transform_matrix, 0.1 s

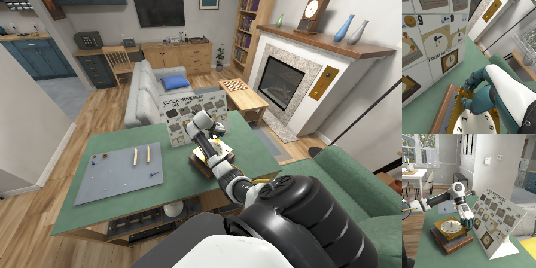R 463 -442 98, 1 1 -100, -1 -100 -1, 17, tips 15 28 124, 24 59 126, 6 61 125, -10 42 57, -22 41 52. Base. Head -35 46. Camera 58 -51 698, 57 -40 -72, -58 -81 0
matrix: 1.000 -0.007 0.010 0.463 -0.007 -1.000 0.009 -0.442 0.010 -0.009 -1.000 0.098; gripper: 0.017; thumb: 0.015 0.028 0.124; index: 0.024 0.059 0.126; middle: 0.006 0.061 0.125; ring: -0.010 0.042 0.057; little: -0.022 0.041 0.052
base: 0.000 0.000 0.000
head: -0.619 0.800

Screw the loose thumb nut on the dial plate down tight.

matrix: 0.896 -0.444 0.000 0.463 -0.444 -0.896 0.005 -0.441 -0.002 -0.005 -1.000 0.099; gripper: 0.002; thumb: 0.017 0.040 0.121; index: 0.023 0.051 0.123; middle: 0.006 0.055 0.123; ring: -0.010 0.043 0.056; little: -0.021 0.041 0.052
base: 0.000 0.000 0.001
